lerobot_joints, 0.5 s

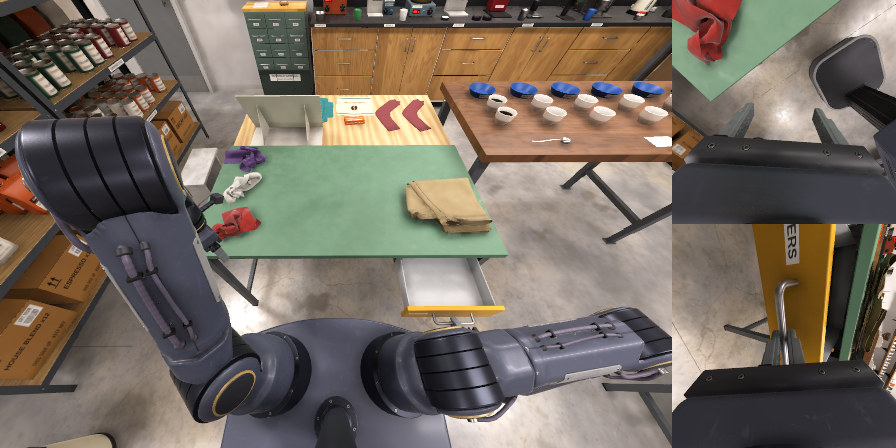R joints 82 71 -15 111 -76 -72 -111, 216 -427 724, 83 2 -56, 56 1 83, 10. L joints -34 31 -72 114 18 45 -82, 368 361 1002, 0 0 -100, -62 -78 0, 85. Torso joints 589. Base. Head 0 55. Camera 45 -1 1592, 57 0 -82, 0 -100 0
{"right_j1.pos": 81.8, "right_j2.pos": 71.3, "right_j3.pos": -14.9, "right_j4.pos": 110.7, "right_j5.pos": -75.8, "right_j6.pos": -71.9, "right_j7.pos": -111.2, "right_grip.pos": 9, "left_j1.pos": -34.2, "left_j2.pos": 31.1, "left_j3.pos": -72.0, "left_j4.pos": 114.0, "left_j5.pos": 18.0, "left_j6.pos": 45.0, "left_j7.pos": -82.4, "left_grip.pos": 78, "t1.pos": 589.0, "forward.pos": 0.0, "left.pos": 0.0, "turn_left.pos": 0.0, "pan.pos": 0.0, "tilt.pos": 55.0}

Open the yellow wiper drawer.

{"right_j1.pos": 83.7, "right_j2.pos": 71.4, "right_j3.pos": -16.5, "right_j4.pos": 110.8, "right_j5.pos": -77.5, "right_j6.pos": -73.1, "right_j7.pos": -111.4, "right_grip.pos": 0, "left_j1.pos": -34.2, "left_j2.pos": 31.1, "left_j3.pos": -72.1, "left_j4.pos": 114.1, "left_j5.pos": 18.0, "left_j6.pos": 44.9, "left_j7.pos": -82.4, "left_grip.pos": 78, "t1.pos": 589.1, "forward.pos": 0.1, "left.pos": 0.0, "turn_left.pos": 0.0, "pan.pos": 0.0, "tilt.pos": 55.0}
